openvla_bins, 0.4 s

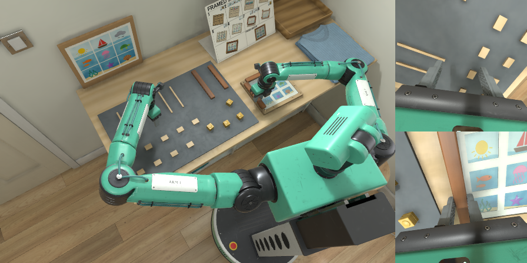R 302 -167 1357, -3 42 91, 87 -43 23, 23. L -204 -58 1189, -2 42 91, 69 66 -29, 70. Base. Camera 1188, 3 -42 -91

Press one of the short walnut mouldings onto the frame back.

128 132 136 128 128 128 35 128 128 128 128 128 128 161 128 128 128
